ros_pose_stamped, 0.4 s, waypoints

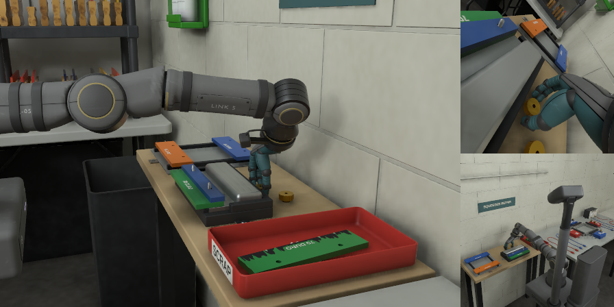R 621 -11 15, 0 0 -100, 11 99 0, 39, tips 12 14 104, 20 65 106, 5 65 105. Base. Camera 245 -834 342, 34 90 -27, 94 -35 0
pose: {position: {x: 0.6212, y: -0.0109, z: 0.0148}, orientation: {x: -0.054, y: -0.999, z: 0.000, w: 0.000}}
gripper: {position: 0.0387}
thumb: {thumb_x: 0.0123, thumb_y: 0.0137, thumb_z: 0.1044}
index: {index_x: 0.0197, index_y: 0.0650, index_z: 0.1057}
middle: {middle_x: 0.0052, middle_y: 0.0651, middle_z: 0.1052}
base: {forward: 0.0000, left: 0.0000, turn_left: 0.000}

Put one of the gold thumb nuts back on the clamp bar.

pose: {position: {x: 0.6211, y: -0.0111, z: 0.0154}, orientation: {x: -0.055, y: -0.999, z: 0.000, w: -0.001}}
gripper: {position: 0.0160}
thumb: {thumb_x: 0.0124, thumb_y: 0.0263, thumb_z: 0.1044}
index: {index_x: 0.0197, index_y: 0.0511, index_z: 0.1057}
middle: {middle_x: 0.0052, middle_y: 0.0525, middle_z: 0.1052}
base: {forward: -0.0001, left: 0.0001, turn_left: 0.000}
